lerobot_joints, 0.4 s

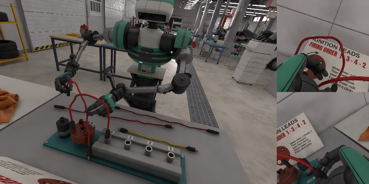R joints -51 74 26 114 46 4 97, 468 -336 140, 47 78 -40, 86 -52 0, 13, tips 16 33 124, 24 61 125, 6 61 125, -10 43 56, -22 42 51. L joints 58 11 -87 82 -37 -68 157, 602 -113 161, 74 -58 -33, -67 -62 -41, 24, tips 15 -28 124, 23 -66 125, 6 -67 125, -10 -40 66, -21 -39 60. Torso joints 285. Base. Camera 989 176 523, -86 -19 -48, -28 95 11
{"right_j1.pos": -50.6, "right_j2.pos": 73.7, "right_j3.pos": 26.1, "right_j4.pos": 114.3, "right_j5.pos": 45.6, "right_j6.pos": 4.2, "right_j7.pos": 96.8, "right_grip.pos": 13, "right_thumb_x.pos": 15.6, "right_thumb_y.pos": 33.5, "right_thumb_z.pos": 124.1, "right_index_x.pos": 24.2, "right_index_y.pos": 61.3, "right_index_z.pos": 125.2, "right_middle_x.pos": 5.9, "right_middle_y.pos": 61.2, "right_middle_z.pos": 124.6, "right_ring_x.pos": -10.4, "right_ring_y.pos": 42.8, "right_ring_z.pos": 56.0, "right_little_x.pos": -21.9, "right_little_y.pos": 41.8, "right_little_z.pos": 50.8, "left_j1.pos": 58.5, "left_j2.pos": 10.5, "left_j3.pos": -86.6, "left_j4.pos": 82.0, "left_j5.pos": -37.0, "left_j6.pos": -67.5, "left_j7.pos": 156.5, "left_grip.pos": 25, "left_thumb_x.pos": 15.2, "left_thumb_y.pos": -28.2, "left_thumb_z.pos": 124.4, "left_index_x.pos": 23.4, "left_index_y.pos": -66.5, "left_index_z.pos": 125.4, "left_middle_x.pos": 6.0, "left_middle_y.pos": -67.1, "left_middle_z.pos": 125.1, "left_ring_x.pos": -10.0, "left_ring_y.pos": -39.9, "left_ring_z.pos": 66.0, "left_little_x.pos": -21.2, "left_little_y.pos": -38.8, "left_little_z.pos": 59.8, "t1.pos": 285.2, "forward.pos": 0.0, "left.pos": 0.0, "turn_left.pos": 0.0}

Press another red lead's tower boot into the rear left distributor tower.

{"right_j1.pos": -50.6, "right_j2.pos": 73.6, "right_j3.pos": 26.1, "right_j4.pos": 114.3, "right_j5.pos": 45.6, "right_j6.pos": 4.2, "right_j7.pos": 96.7, "right_grip.pos": 0, "right_thumb_x.pos": 18.6, "right_thumb_y.pos": 61.2, "right_thumb_z.pos": 112.5, "right_index_x.pos": 21.7, "right_index_y.pos": 47.3, "right_index_z.pos": 119.9, "right_middle_x.pos": 5.3, "right_middle_y.pos": 49.0, "right_middle_z.pos": 119.5, "right_ring_x.pos": -10.1, "right_ring_y.pos": 42.5, "right_ring_z.pos": 56.0, "right_little_x.pos": -21.2, "right_little_y.pos": 41.0, "right_little_z.pos": 51.6, "left_j1.pos": 58.4, "left_j2.pos": 10.5, "left_j3.pos": -86.6, "left_j4.pos": 82.1, "left_j5.pos": -37.0, "left_j6.pos": -67.6, "left_j7.pos": 156.6, "left_grip.pos": 11, "left_thumb_x.pos": 15.4, "left_thumb_y.pos": -34.8, "left_thumb_z.pos": 124.4, "left_index_x.pos": 23.4, "left_index_y.pos": -58.6, "left_index_z.pos": 125.4, "left_middle_x.pos": 6.0, "left_middle_y.pos": -59.7, "left_middle_z.pos": 125.1, "left_ring_x.pos": -10.1, "left_ring_y.pos": -39.9, "left_ring_z.pos": 65.8, "left_little_x.pos": -20.9, "left_little_y.pos": -38.8, "left_little_z.pos": 59.9, "t1.pos": 285.2, "forward.pos": 0.1, "left.pos": 0.1, "turn_left.pos": 0.0}
